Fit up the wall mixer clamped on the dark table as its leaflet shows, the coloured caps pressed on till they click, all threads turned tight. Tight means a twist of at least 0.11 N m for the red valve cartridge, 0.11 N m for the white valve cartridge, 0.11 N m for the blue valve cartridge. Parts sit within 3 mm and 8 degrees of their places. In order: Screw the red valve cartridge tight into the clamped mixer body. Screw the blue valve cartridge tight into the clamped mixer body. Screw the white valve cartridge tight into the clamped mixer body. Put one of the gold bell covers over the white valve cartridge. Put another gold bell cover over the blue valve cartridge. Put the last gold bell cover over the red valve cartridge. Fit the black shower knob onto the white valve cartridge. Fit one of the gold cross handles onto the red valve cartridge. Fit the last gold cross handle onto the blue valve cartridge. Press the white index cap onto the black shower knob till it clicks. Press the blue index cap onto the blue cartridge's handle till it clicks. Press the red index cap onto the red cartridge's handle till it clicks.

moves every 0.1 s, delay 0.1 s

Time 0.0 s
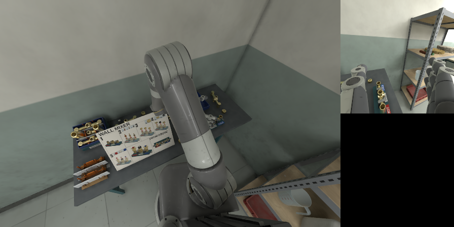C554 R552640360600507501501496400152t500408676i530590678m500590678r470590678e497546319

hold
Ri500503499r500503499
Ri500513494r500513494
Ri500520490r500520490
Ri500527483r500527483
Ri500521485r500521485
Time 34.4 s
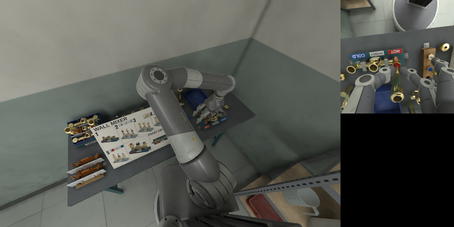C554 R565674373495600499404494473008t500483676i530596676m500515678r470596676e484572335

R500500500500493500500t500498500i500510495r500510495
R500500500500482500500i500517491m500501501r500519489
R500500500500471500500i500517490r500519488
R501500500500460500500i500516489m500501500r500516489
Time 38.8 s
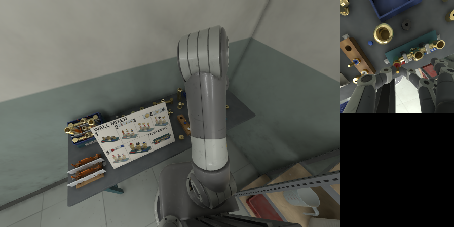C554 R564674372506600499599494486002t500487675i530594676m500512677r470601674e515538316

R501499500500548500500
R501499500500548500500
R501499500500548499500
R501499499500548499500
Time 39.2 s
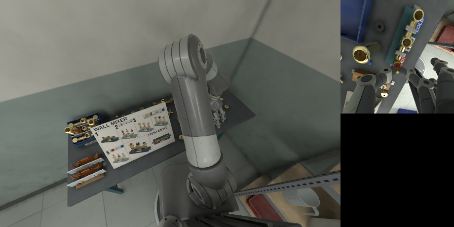C554 R564674373503600495563494423002t500487675i530594676m500512677r470601674e505545322

R501499499500548500500
R501499499500548501500
R501499499500548500500
R501499499500548500500
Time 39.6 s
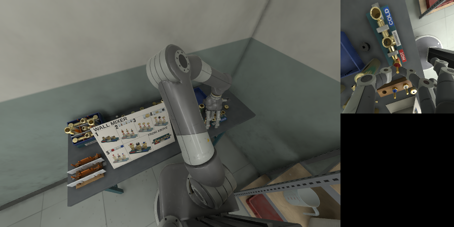C554 R564674373499600494494494400002t500487675i530594676m500512677r470601674e496553327

R500499498500548500500
R500499498500547500500
R500499498499546500500
R500499499500539501500
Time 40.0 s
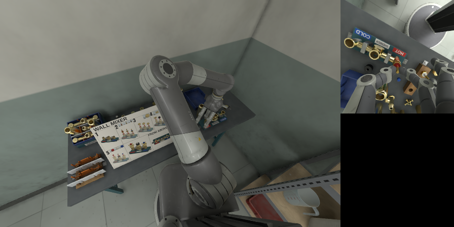C554 R564674373496600496428495431002t500487675i530594676m500512677r470601674e488564332

R500499499500529501500t500514494m500479490r500499500
R500499499500517500500t500505498m500493497
R500499499500508500500t500499500m500501500r500501500
R499499499500503500500t500498500m500502500
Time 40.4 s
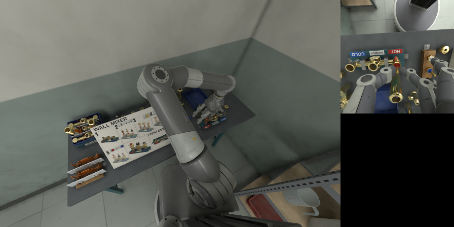C554 R565674373494600498405494470003t500486676i530594676m500513677r470599674e484571335

Rt500497500m500503500
R500500499m500503500r500499500
Rt500498499m500502500
hold
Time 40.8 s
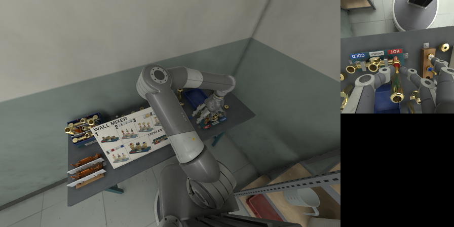C554 R565674373494600499404494473010t500482676i530594676m500516678r470601674e484571335

Rt500498500i500510495r500509495
Ri500519489m500501500r500516490
Ri500520488r500515490
R501501500i500518488r500512491
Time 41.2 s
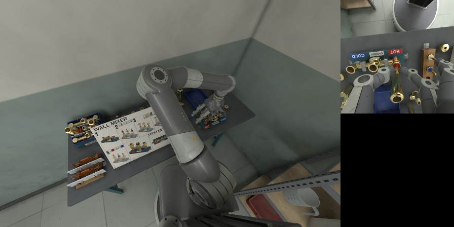C554 R565674372494600499404494473013t500481676i530607669m500517678r470611668e484571335

Ri500513491r500510492
R500500500t500499500i500508494r500507494
Ri500504497r500505496
R500500500500494500500
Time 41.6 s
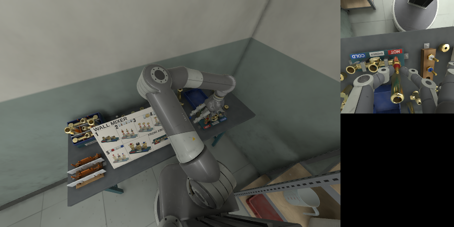C554 R565674373494600499404494473014t500480676i530624658m500517678r470623659e484571335

R500500500500482500500
R500499500500469500500i500501499
R500499500500457500500
R500500500500451500500i500502498
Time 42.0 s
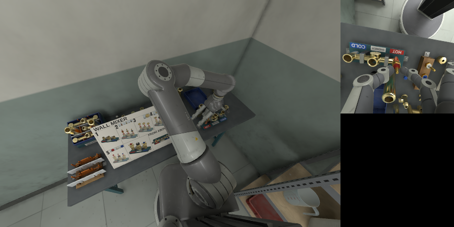C554 R565674372495600497420494441014t500480676i530623658m500517678r470625657e487567334

R500500501500449500500
R500499501500449500500
R499499500500449500500
R499500500500449500500
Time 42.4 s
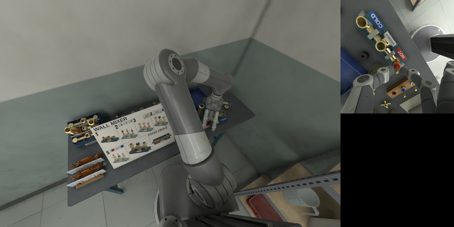C554 R565674373499600494485494401014t500480676i530623659m500517678r470625657e494556329

R499500500500450500500
R499499500501450500500
R500499499501449500500
R500500499500449500500
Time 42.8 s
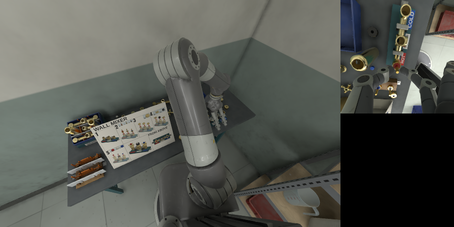C554 R564674373503600495560494420014t500480676i530623659m500517678r470625657e503547323

R500500500500450499500
R499500500500450500500
R499499499500449500500
R501499499500449500500t500505500i500502498m500496500
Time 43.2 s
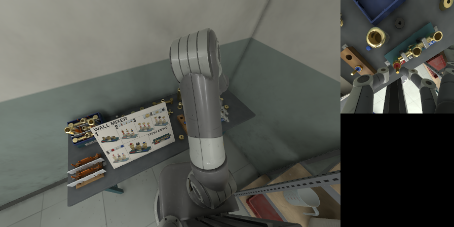C554 R564674373506600499599494487014t500480676i530623659m500517678r470625657e513539317

R501500499500450500500
R500500499500455500500m500496500
R500500499500464500500t500505500m500496500
R500500500500477500500t500505500m500501500
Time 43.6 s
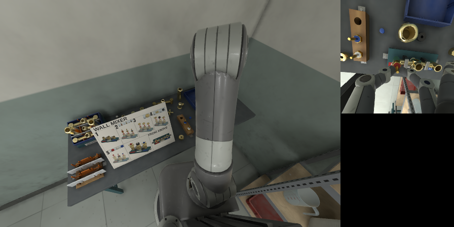C554 R564674372505600503583494556007t500484676i530622660m500514678r470625657e523534312

R500500500500490500500t500503499m500495498
Rt500509495i500499500m500483492r500496503
Rt500515492i500495504m500473487r500493506
Rt500517492i500493506m500472486r500493506
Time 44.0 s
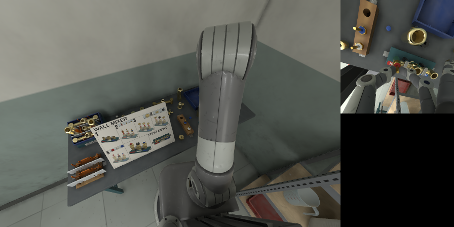C554 R564674372505600504573494568004t500486675i530619662m500513677r470622659e525533311

R500499500500507500500t500517492i500494504r500492506
R500499500500518500500i500495503r500492506
R500499500500529501500i500496503r500492506
R500499500500540500500i500492505r500492505
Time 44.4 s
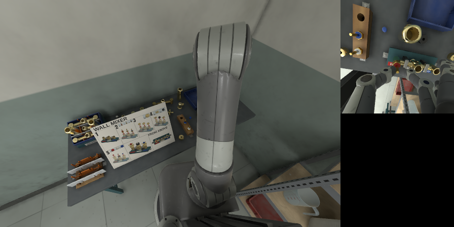C554 R564674372505600503585494552002t500486675i530610668m500512677r470613667e524534312

R500499501500547500500i500493504r500492505
R500499501500548500500i500497502
R500499500500548500500i500497501r500494503
R500499500500548500500
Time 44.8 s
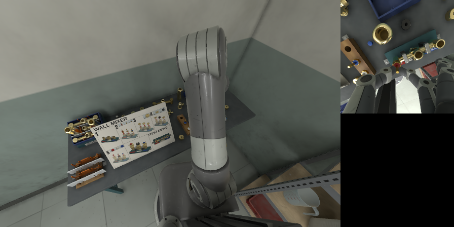C554 R564674372506600499599494485002t500486675i530605672m500512677r470604672e516537316

R501499500500548500500r500495502
R501499500500548500500i500496502r500495502
R501499500500548500500i500495502r500495502
R501500500500548500500
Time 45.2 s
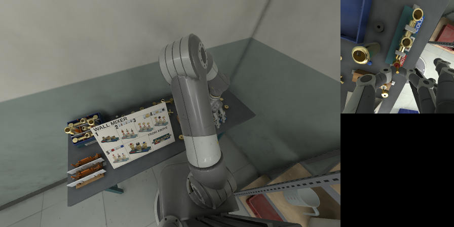C554 R564674372503600496562494422002t500486675i530600674m500512677r470597675e506543321

R501500500500548500500i500496502
R501499500499548500500
R501499499499548500500
R501500499500548500500
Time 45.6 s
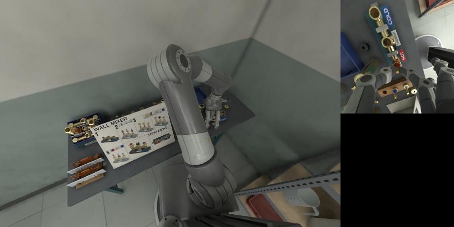C554 R564674373499600494492494400002t500486675i530595676m500512677r470595676e498552327

R501500499500548500500
R501499499500547500500
R501500498500547500500
R501500498500548500500
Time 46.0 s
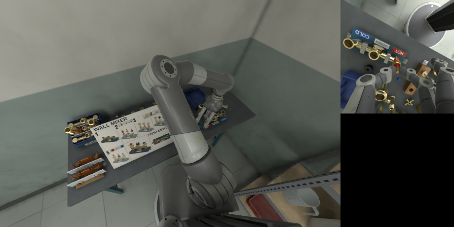C554 R564674373496600496427494432002t500486675i530595677m500512677r470595676e490562332

R501499498499543500500
R501500498499534500500e483531509
R500500498500523500500t500509496m500486494e484533509
R500499498500513500500t500499500m500499500e490523506
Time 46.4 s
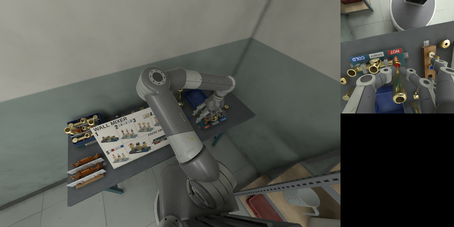C554 R565674373494600499401494484003t500486675i530595677m500512677r470595676e483574336

R500500498500506500500t500499500m500501500
Rt500498500m500503500
R500500499t500497500m500503500
Rt500492500i500509496m500508500r500508496
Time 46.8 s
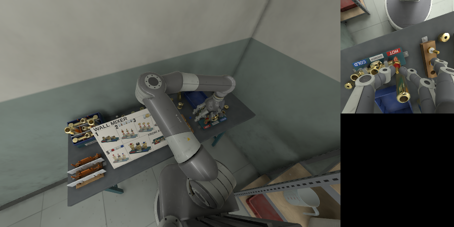C554 R565674372495600500400495493008t500483676i530595677m500515678r470595676e480580337

R500500500t500487500i500517491m500512500r500516491
Ri500517490r500517490
Ri500514491r500516490
Ri500511491r500512491
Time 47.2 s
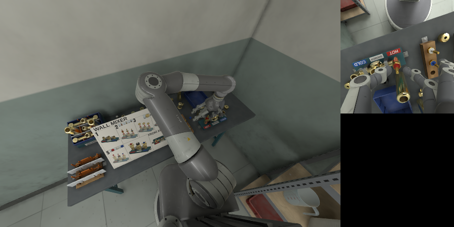C554 R565674372494600500400494493030t500472676i530611668m500526678r470611667e480580337

R500500500500494500500i500510492r500510492
R500500500500484500500i500508493r500507494
R500500500500473500500
R500500500500462500500
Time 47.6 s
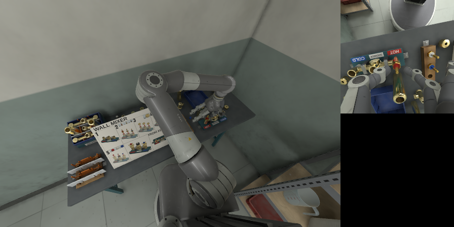C554 R565674372494600499403494476033t500470676i530623659m500527678r470623658e481578337

R500500500500456500500r500501499
R501499500500456500500
R500499500500456500500
R499500501500455500500
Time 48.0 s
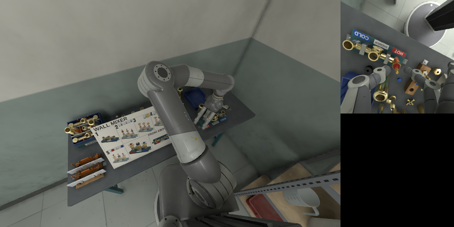C554 R565674372496600495439494421034t500470676i530624657m500527678r470624657e486568334

R499500501500455500500
R500499500500455499500
R500499500500455499500
R499500500500456500500
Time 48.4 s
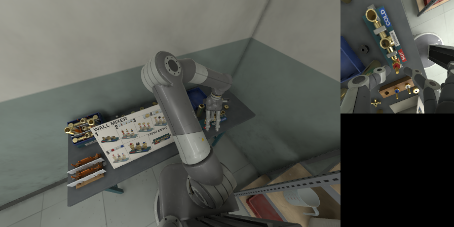C554 R565674373501600494504494400034t500470676i530624657m500527678r470624657e492558329

R499500500500456500500
R500500499500455500500
R500499499500460500500
R500499499500469500500
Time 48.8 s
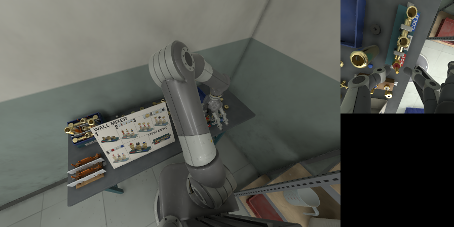C554 R565674373504600496567494426034t500470676i530624657m500527678r470624657e500549324

R500502500500480500500
R500505500501491501500
R500509500501499502500
R500514499502501503500
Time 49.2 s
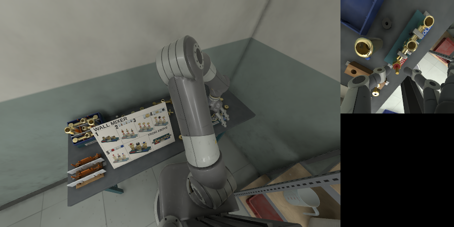C554 R565676373504600497584495445034t500470676i530624657m500527678r470624657e505545322

R500514500502501503500
R501510500
R501506500501500501500t500505500m500496500
R499503499501500501500
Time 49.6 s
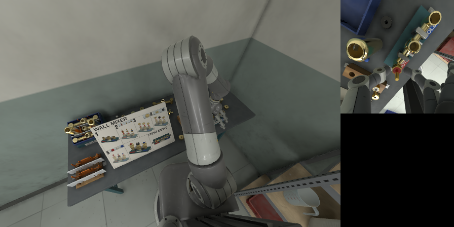C554 R565681373501600499583499445033t500470676i530624657m500527678r470624657e507546325

R500501499m500496500
Rt500505500m500496500
Rt500504500m500496500
Rt500501500m500496500
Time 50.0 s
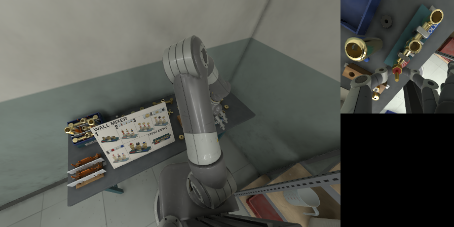C554 R564681372500600500583500444023t500476676i530624657m500522678r470624657e508546325

Rt500503499m500496499
Rt500511496i500495504m500484494r500497503
Rt500518493i500493506m500473488r500494505
Rt500520492i500492506m500471486r500492506
Rt500521491i500492506m500470486r500492506
Ri500492506r500492506
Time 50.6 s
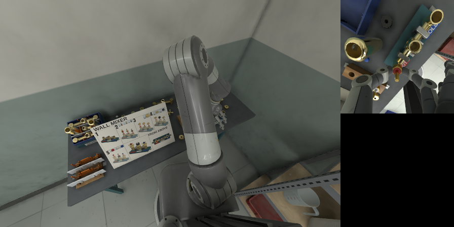C554 R565682372500600500583500444018t500478675i530618662m500519677r470619661e508546325

Ri500492505r500492505
Rt500520492i500492505r500492505
R500499500500501500500i500492505r500492505
R500499500500507500500i500492505r500493504
